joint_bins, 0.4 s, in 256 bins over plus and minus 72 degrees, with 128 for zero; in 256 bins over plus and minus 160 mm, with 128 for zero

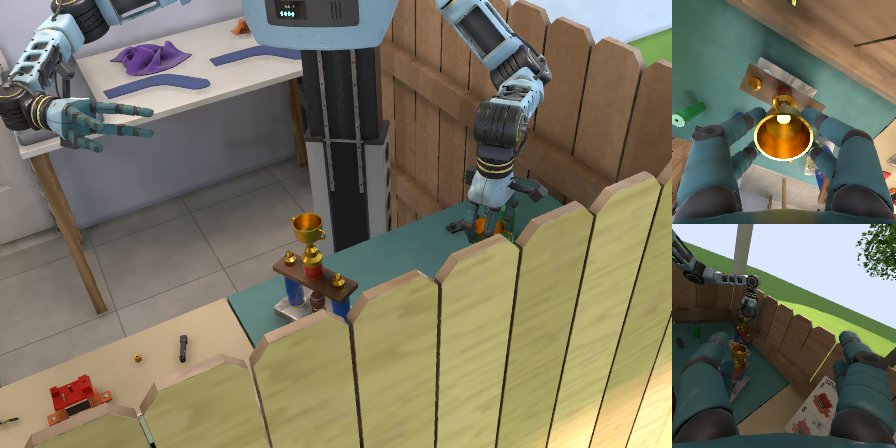R joints 66 65 -73 76 -10 70 153, 541 -226 499, 16 98 -7, 93 -12 35, 112, tips 19 -66 131, 19 66 131, -19 66 131, -19 -66 131. L joints 16 44 -8 97 47 -105 168, 451 385 265, 0 0 -100, 92 -40 0, 35, tips 19 25 130, 19 -26 130, -19 -27 131, -19 27 131. Torso joints 901. Base. Camera 1397 372 1035, -75 -21 -62, -21 97 -8

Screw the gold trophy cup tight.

128 128 128 128 128 128 128 255 128 128 128 128 128 128 128 128 128 128 128 128 132 140 116 129 140 137 56 47 128 128 128 128 128 128 128 128 128 128 128 128 128 128 128 128
